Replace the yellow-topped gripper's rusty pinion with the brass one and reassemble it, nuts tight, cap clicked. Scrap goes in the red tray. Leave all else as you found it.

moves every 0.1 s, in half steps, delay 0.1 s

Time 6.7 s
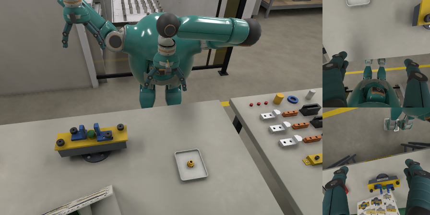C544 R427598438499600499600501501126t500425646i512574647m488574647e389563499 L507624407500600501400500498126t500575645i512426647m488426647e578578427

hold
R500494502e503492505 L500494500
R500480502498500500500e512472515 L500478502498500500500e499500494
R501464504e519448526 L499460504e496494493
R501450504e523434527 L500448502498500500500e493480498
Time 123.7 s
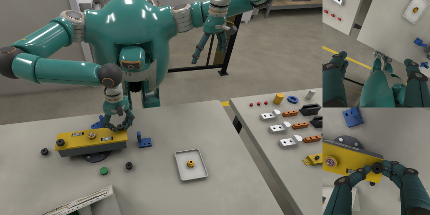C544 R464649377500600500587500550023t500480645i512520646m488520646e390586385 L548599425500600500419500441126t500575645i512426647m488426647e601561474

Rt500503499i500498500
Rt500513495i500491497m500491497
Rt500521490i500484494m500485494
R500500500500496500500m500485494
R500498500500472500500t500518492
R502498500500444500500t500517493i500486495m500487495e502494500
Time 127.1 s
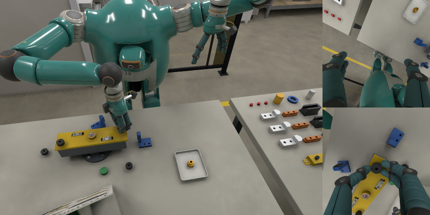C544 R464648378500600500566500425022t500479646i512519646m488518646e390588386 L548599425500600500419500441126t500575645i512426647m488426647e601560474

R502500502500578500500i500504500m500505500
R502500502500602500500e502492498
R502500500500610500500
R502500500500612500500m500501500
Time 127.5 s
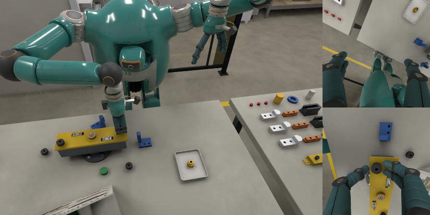C544 R465648378500600500517500402032t500475646i512524646m488523646e390588385 L548599425500600500419500441126t500575645i512426647m488426647e601561474

R502498500500614502500
R500500500500614502500
R500500498498614500500
R502502498498614500500
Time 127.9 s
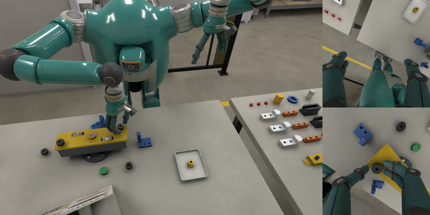C544 R465648378500600501438500421033t500475646i512524646m488524646e391587385 L548599425500600500419500441126t500575645i512426647m488426647e601561474

R502500498500614500500
R500500498500614500500e502492500
R500500498500614502500
R500500498500614502500
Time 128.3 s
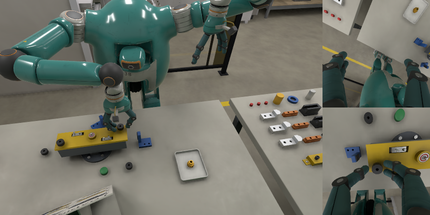C544 R465648377500600500400500494033t500475646i512524646m488524646e391587385 L548599425500600500419500441126t500575645i512426647m488426647e601561474

R500500498498614500500
R498500498498614500500
R498500498500614500500
R498500498500614500500
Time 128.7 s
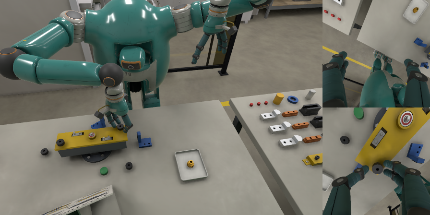C544 R465648377500600500430500571033t500475646i512524646m488524646e391586385 L548599425500600500419500441126t500575645i512426647m488426647e601561474

R498500500500612502500
R498500500500614502500e500490502
R500498500498614500500
R498498500498612500500
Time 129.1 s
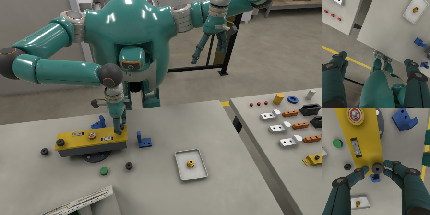C544 R464649377500600500507500600033t500475646i512524646m488524646e391586385 L548599425500600500419500441126t500575645i512426647m488426647e601561474

R498502502500606500500
R498502500500594500500t500505499i500497500m500496500
R500500500500568500500i500496500
R500500502500544500500t500505500m500495500
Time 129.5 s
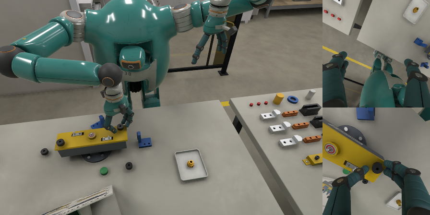C544 R464648377500600500575500566031t500475646i512524646m488524646e390585386 L548599425500600500419500441126t500575645i512426647m488426647e601560474

R500500502500522500500t500504500i500496500m500495500
R500500500t500503500i500496500m500496500
Ri500496500m500497500
Rt500507498i500496499m500495499
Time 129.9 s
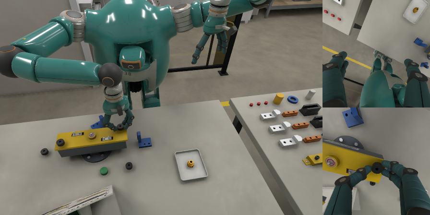C544 R464648377500600500587500550021t500481645i512519646m488518647e390585386 L548599425500600500419500441126t500575645i512426647m488426647e601560474

R500500500500496500500t500517493i500488496m500487495
R500500500500472500500t500524488i500482493m500481492
R500498500500444500500t500520490i500485494m500484493
R502498500500416500500t500519492m500485495
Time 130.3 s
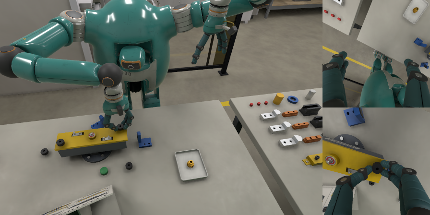C544 R464649377500600500582500557016t500484644i512517646m488516646e390585386 L548599425500600500419500441126t500575645i512426647m488426647e601560474

R502498500500398500500t500517493i500486495m500486495
R502498500500388500500i500487495m500487495e502496500
R500498500500386500500t500516493m500488495
R500498500502386500500t500514494i500489496m500489496
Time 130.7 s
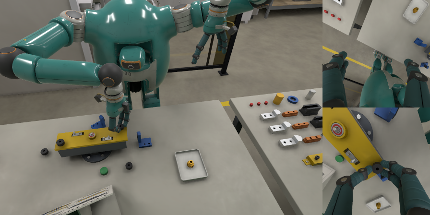C544 R465649377500600500525500597016t500484645i512517646m488516646e391586386 L548599425500600500419500441126t500575645i512426647m488426647e601560474

R500498500502386500500
R500498500500388500500t500513495i500490496m500490496
R500498500500388500500
R500498500500386500500t500512495
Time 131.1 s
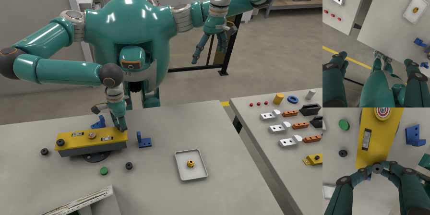C544 R465648377500600500445500583016t500484645i512517646m488516646e391586385 L548599425500600500419500441126t500575645i512426647m488426647e601560474

R500498500500386498500i500491497e498496500
R500498500500386498500
R500498498500386500500m500490497
R500498498500386500500
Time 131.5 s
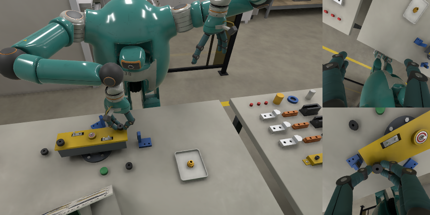C544 R465648378500600500401500514016t500484645i512517646m488516646e391587385 L548599425500600500419500441126t500575645i512426647m488426647e601561474

R498498498500386500500
R498498498500386498500
R500498498500386498500
R500498498500386500500t500511496i500492497m500491497e498496500
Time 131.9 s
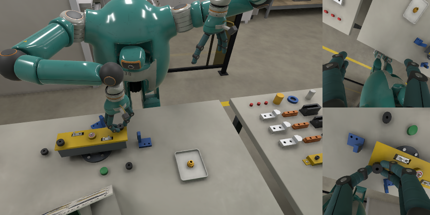C544 R465648378500600500424500435016t500483645i512517646m488516646e391588385 L548599425500600500419500441126t500575645i512426647m488426647e601561474

R500498498500386500500
R500498498500386498500
R500498498502388498500m500492497
R500498498500394500500t500511496i500493498
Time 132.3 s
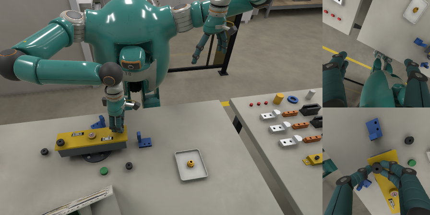C544 R464648378500600500498500400017t500483645i512517646m488516646e390588385 L548599425500600500419500441126t500575645i512426647m488426647e601561474

R500498498500406500500t500508497i500495498m500494498
R500498498500434500500t500503499i500498499m500498499
R502498500500462500500t500499500i500501500m500501500
R502500500500484500500t500498500i500502500m500502500
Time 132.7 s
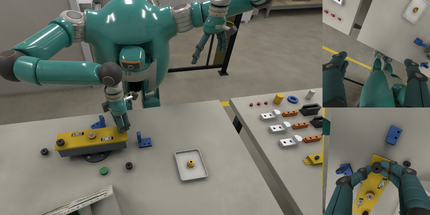C544 R464648378500600500560500420017t500482645i512517646m488516646e390589385 L548599425500600500419500441126t500575645i512426647m488426647e601561474

R500500500500500500500t500497500i500503500m500503500
R500500500500524500500t500497500i500505500m500504500e498492500
R500500500500548500500t500495500m500506500
R502500500500578500500i500503500m500505500
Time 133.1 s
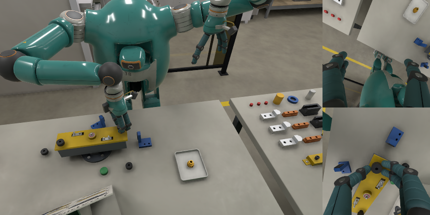C544 R464648378500600500560500420024t500479646i512521646m488519647e390588385 L548599425500600500419500441126t500575645i512426647m488426647e601561474

R502500502500602500500
R502500502500612500500i500501501m500502500
R502500500500612500500
R502500498498612500500i500501500
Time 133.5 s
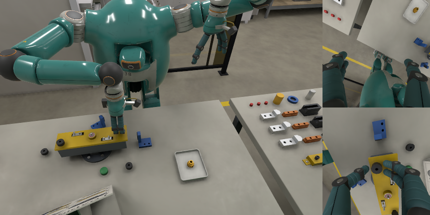C544 R465648378500600500496500400032t500475646i512524646m488524647e391588385 L548599425500600500419500441126t500575645i512426647m488426647e601561474

R502500498498614500500
R502500500500614500500e502492500
R500500500500614500500
R500500498500614500500
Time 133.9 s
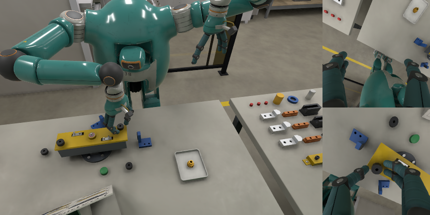C544 R465648378500600500423500437033t500475646i512524646m488525647e391587385 L548599425500600500419500441126t500575645i512426647m488426647e601561474

R500500498500614500500
R500500498500614502500
R500500498500614502500
R500500498498614502500
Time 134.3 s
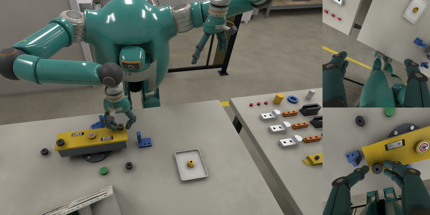C544 R465648377500600500401500516033t500475646i512524646m488525647e391587385 L548599425500600500419500441126t500575645i512426647m488426647e601561474

R498500498498614500500
R498500498498612500500
R498500498500612500500e500492502
R500500500500614500500
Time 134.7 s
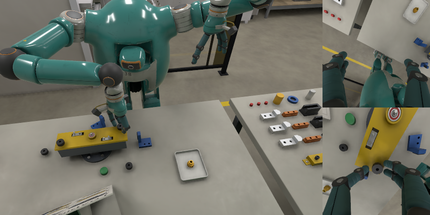C544 R465648377500600500446500584033t500475646i512524646m488525647e391587385 L548599425500600500419500441126t500575645i512426647m488426647e601561474

R498498500500614500500
R498502500500614500500
R498500500500612500500
R498500500500606502500
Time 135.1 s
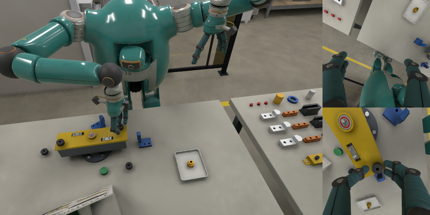C544 R464648377500600500528500596033t500475646i512524646m488525647e390586386 L548599425500600500419500441126t500575645i512426647m488426647e601560474

R500500500500594502500t500504500i500496500m500496500
R500500502500568500500t500505500m500495500
R500500502500544500500t500505500i500496500m500495500
R498500500500522500500t500505500i500496500m500495500
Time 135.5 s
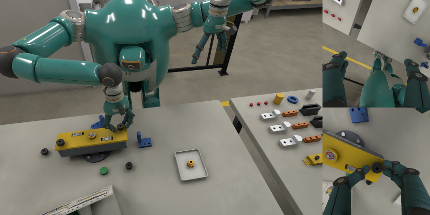C544 R464648377500600500582500558027t500478646i512522646m488522647e391585386 L548599425500600500419500441126t500575645i512426647m488426647e601560474

R500500500i500496500m500496500
Rt500503499i500498500
Rt500512495i500491497m500491497
R500500500500494500500t500520491i500486495m500485494
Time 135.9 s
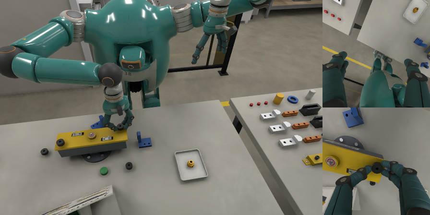C544 R464648377500600500587500550020t500482645i512519647m488518647e390585386 L548599425500600500419500441126t500575645i512426647m488426647e601560474

R500500500500472500500t500518492m500487495e500494500
R500498500500446500500t500513495i500490497m500491497
R502498500500418500500t500511496i500491497m500493497
R502498500500396500500t500510497i500492498m500493498
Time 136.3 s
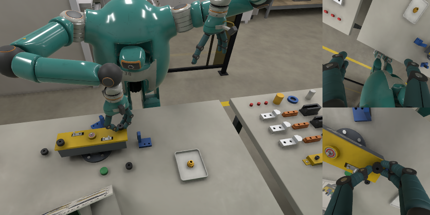C544 R464648377500600500569500572016t500484645i512518646m488516646e391585386 L548599425500600500419500441126t500575645i512426647m488426647e601561474

R502498500500388500500
R500500500500386500500t500511495i500491497
R500500500502386500500t500511495m500492497
R500500500502386500500t500510496e500498500
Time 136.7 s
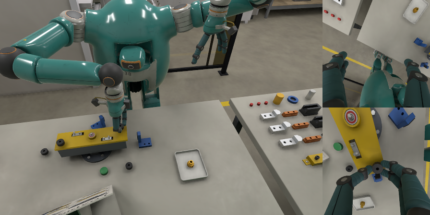C544 R465648377500600500494500600017t500484645i512518646m488516646e391586385 L548599425500600500419500441126t500575645i512426647m488426647e601560474

R500498500500386500500
R500498500500386498500
R500500500500386498500
R498498500500386500500t500509497i500492498m500493498
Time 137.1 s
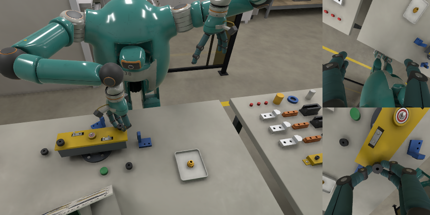C544 R465648377500600500421500562017t500484645i512518646m488516646e391586385 L548599425500600500419500441126t500575645i512426647m488426647e601560474

R498498500500386500500
R500500498500386500500e500496500
R500500498500386500500t500509497i500494498m500494498
R498498498500386500500t500508497m500495498
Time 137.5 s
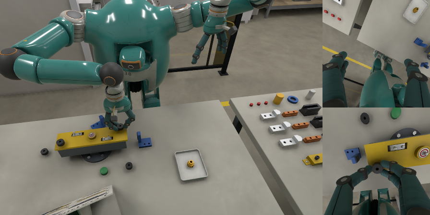C544 R465648378500600500402500481017t500483645i512518646m488516646e391587385 L548599425500600500419500441126t500575645i512426647m488426647e601560474

R498500498500386498500t500507497i500495498m500496498
R500500498500386498500t500506498
R500498498500386500500i500496499m500497499
R500498498500386500500t500509496i500494498m500495498
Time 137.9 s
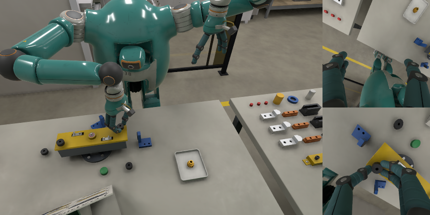C544 R465648378500600500449500414017t500482645i512517646m488516646e391588385 L548599425500600500419500441126t500575645i512426647m488426647e601560474

R500500498502386500500t500511496i500493498m500494498
R500498498502388498500m500493498e498496500
R500498498500394498500t500512496i500492497
R500498498500406498500t500509497i500494498m500494498
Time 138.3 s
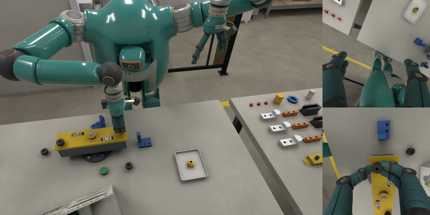C544 R464648378500600501529501404017t500483645i512518646m488516646e390588385 L548599425500600500419500441126t500575645i512426647m488426647e601561474

R502498498500434500500t500503499i500498499m500498499
R502500498500462500500t500499500i500501500m500501500
R502500500500482500500t500498500i500502500m500503500
R500500500500500500500t500497500i500504500m500504500
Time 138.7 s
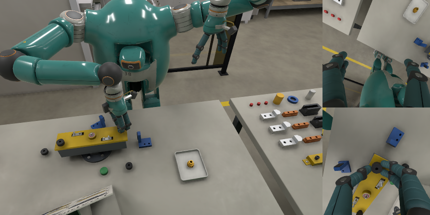C544 R464648378500600500566500425019t500481646i512518646m488517646e390588385 L548599425500600500419500441126t500575645i512426647m488426647e601561474

R500500500500524500500t500496500i500505500m500505500
R500500500500548500500t500494499m500506500
R502500502500578500500i500503500
R502500502500602500500t500498500
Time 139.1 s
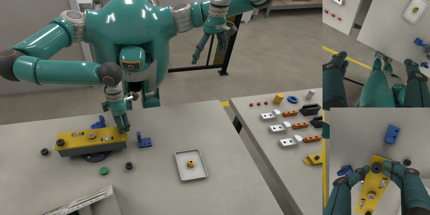C544 R464648378500600500546500411030t500476645i512523646m488522646e390588385 L548599425500600500419500441126t500575645i512426647m488426647e601561474

R502500500498612500500
R502500500498614502500e502490500
R502500500500614502500
R502500500500614500500
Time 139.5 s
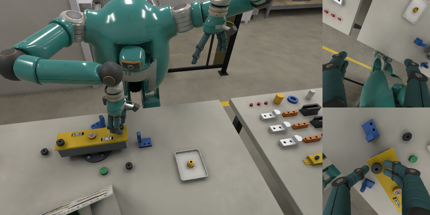C544 R465648378500600500466500406032t500475645i512524646m488524646e391588385 L548599425500600500419500441126t500575645i512426647m488426647e601561474

R500502500500614500500
R500500498498614500500
R502500498498614500500
R502500498500614500500
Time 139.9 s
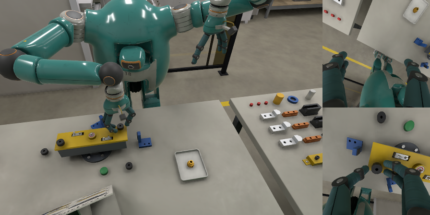C544 R465648377500600500407500463032t500475645i512524646m488524646e391587385 L548599425500600500419500441126t500575645i512426647m488426647e601561474

R500500498500614500500
R500500498500614500500e500492500
R500500498500614500500
R498500498500614502500
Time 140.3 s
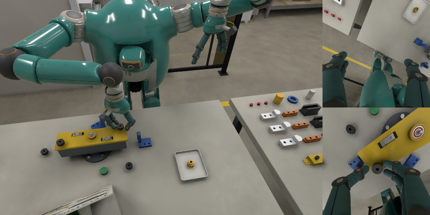C544 R465648377500600500411500546032t500475645i512524646m488524646e391587385 L548599425500600500419500441126t500575645i512426647m488426647e601561474

R498498498500614502500
R498500498498614500500
R498500498498614500500
R498500500500614500500
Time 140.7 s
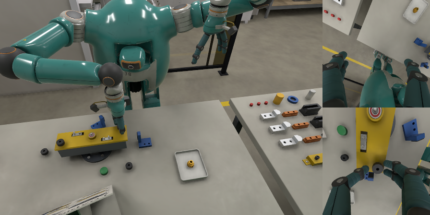C544 R465648377500600500475500597032t500475645i512524646m488524646e391586385 L548599425500600500419500441126t500575645i512426647m488426647e601561474

R498500500500614500500
R498500500500612500500e500490502
R498500502500606502500
R500500502500594500500t500504500i500496500m500496500
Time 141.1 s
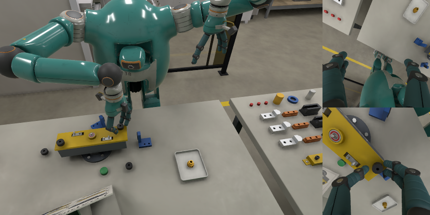C544 R464648377500600500555500583032t500475645i512524646m488524646e390585386 L548599425500600500419500441126t500575645i512426647m488426647e601561474

R500502502500568500500t500505500
R500500500500544500500t500505500i500496500m500496500
R500500500500522500500t500505500i500496500m500496500
R500500500i500496500m500496500
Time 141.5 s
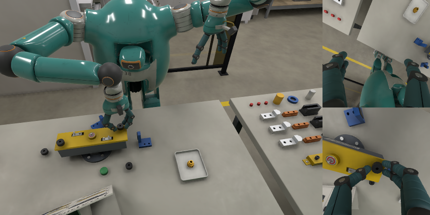C544 R464648377500600500586500550023t500480645i512520646m488520646e390584386 L548599425500600500419500441126t500575645i512426647m488426647e601560474

Rt500505498i500496499m500496499
Rt500515493i500489496m500490496
R500500500500494500500t500517492i500487495m500489495
R500500500500472500500t500515494m500490497
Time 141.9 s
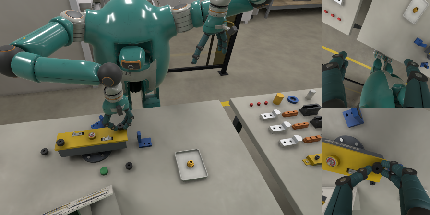C544 R464648377500600500587500550017t500483644i512518646m488516645e390585386 L548599425500600500419500441126t500575645i512426647m488426647e601560474

R502498500500446500500t500516494i500486496m500490497
R502498500500416500500t500516493i500486495m500489496
R502498500500396500500t500516493m500489496
R502498500500386500500
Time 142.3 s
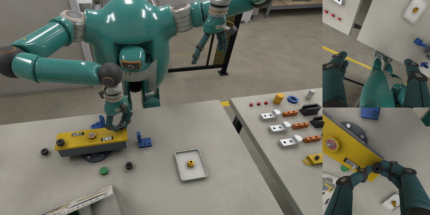C544 R464648377500600500554500584016t500483645i512518646m488516645e390585386 L548599425500600500419500441126t500575645i512426647m488426647e601560474

R502498500500384500500t500517493i500485495
R500498500500384500500t500519492i500484494m500487496e502496500
R500498500500384500500t500519491m500487495
R500498500500384500500t500518492
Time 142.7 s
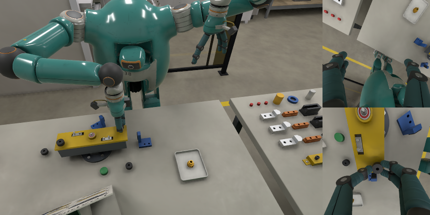C544 R465648377500600500471500596016t500484645i512518646m488516646e391586386 L548599425500600500419500441126t500575645i512426647m488426647e601560474

R500498500502386500500t500517493i500485495m500488496
R500498500500386500500t500516493i500486495
R500498500500384500500t500515494i500487495m500489496
R500498500500384500500t500514494
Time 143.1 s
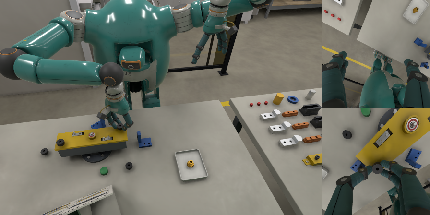C544 R465648377500600500409500541016t500484645i512518646m488516646e391587385 L548599425500600500419500441126t500575645i512426647m488426647e601560474

R498498500500384498500i500488496m500490497e498496500
R498498500500384498500t500513495i500489496m500491497
R498498500500384500500
R498498498500384500500
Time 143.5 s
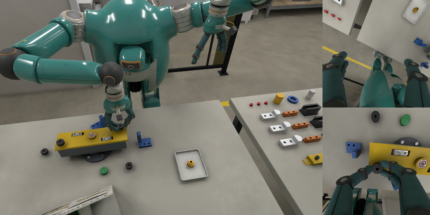C544 R465648378500600500409500458017t500483645i512518646m488516646e391587385 L548599425500600500419500441126t500575645i512426647m488426647e601561474

R500500498502384500500t500512495i500490496m500492497
R498500498500386500500m500493497
R498498498500386498500t500511496i500491497
R500498498500384498500e498496500
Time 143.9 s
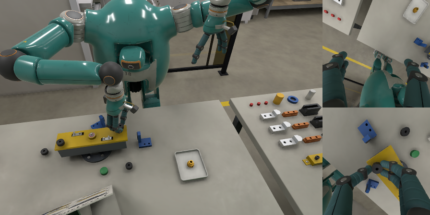C544 R464648378500600500473500404017t500483645i512517646m488516646e391588385 L548599425500600500419500441126t500575645i512426647m488426647e601561474

R500498498500386500500t500516494i500488496m500491497
R500498498500402500500t500525488i500481493m500484494
R500500498502420500500t500527485i500479491m500481492
R500500498502442500500t500528485i500478490m500480491
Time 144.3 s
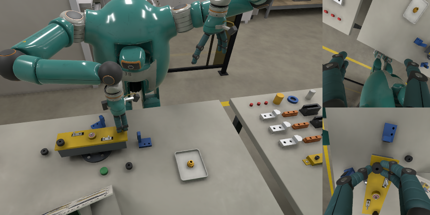C544 R464648378500600500548500412016t500484645i512517646m488516646e390588385 L548599425500600500419500441126t500575645i512426647m488426647e601561474

R500500498500464500500
R500498500500482500500
R502494500
R502492500
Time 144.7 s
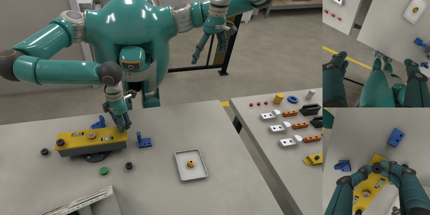C544 R464647378500600500567501426015t500484645i512517646m488516646e390588385 L548599425500600500419500441126t500575645i512426647m488426647e601561474

R500494500
hold
hold
hold
R502490504500510500500
